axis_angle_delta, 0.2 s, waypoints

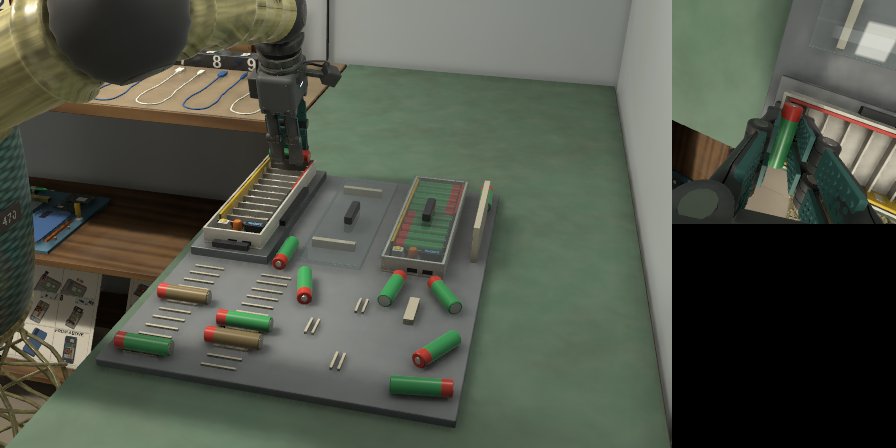R 513 288 71, -1 27 -96, 0 -96 -27, 18. Camera 879 -876 541, -22 87 -44, 97 25 1

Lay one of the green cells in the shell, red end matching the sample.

position: 0.0 -0.1 -0.2; gripper: 1.2
